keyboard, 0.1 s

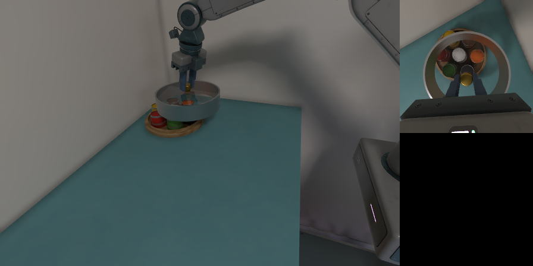R -58 277 717, -16 97 17, 70 -1 72, 29. Base. Camera 1294, -3 55 83, 100 5 0

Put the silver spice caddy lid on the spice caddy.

> a16 f1 w7 x9
